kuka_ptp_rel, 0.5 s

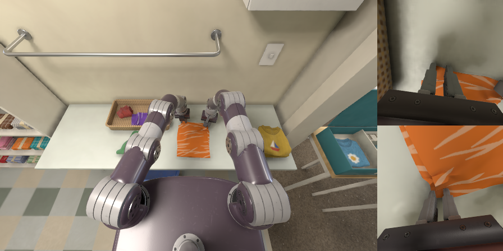R joints -6 87 -9 68 6 31 13, 570 -122 15, 4 6 -100, 20 98 7, 16. L joints -15 98 -17 55 4 38 -171, 599 34 15, 10 -7 -99, -7 -100 6, 19. Torso joints 813. Base. Head 0 57. Camera 12 0 875, 54 0 -84, 0 -100 0

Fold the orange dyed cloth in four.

R: PTP_REL {A1 -0.44, A2 -0.09, A3 0.03, A4 -0.05, A5 0.41, A6 -0.24, A7 0.19}
R: GRIP(10.2)
L: PTP_REL {A1 -0.61, A2 0.01, A3 0.02, A4 -0.32, A5 -0.07, A6 0.30, A7 0.65}
L: GRIP(11.7)
